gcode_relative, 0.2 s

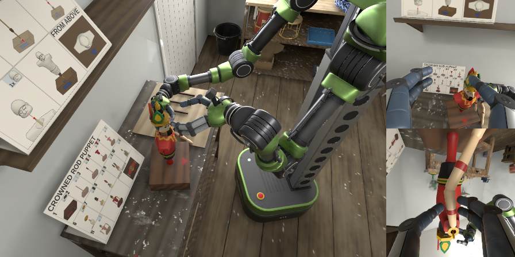R 674 23 981, -5 100 -8, -98 -7 -16, 24, tips 0 -21 146, 12 20 146, -12 20 146. L 604 262 1307, 89 -33 -31, -35 -93 -4, 68, tips 0 43 145, 12 -42 147, -12 -42 147. Base. Camera 618 745 1877, -6 -60 -80, -99 14 -4

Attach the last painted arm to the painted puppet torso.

T1 G91 G1 X0.0 Y0.0 Z0.0 A0.0 B0.0 C0.0 S34.8
T1 M100 (thumb) 0.0 0.9 0.0
T1 M100 (index) 0.0 -1.0 0.0
T1 M100 (middle) 0.0 -1.0 0.0
T2 G91 G1 X0.0 Y0.0 Z0.0 A0.0 B0.0 C0.0 S68.1
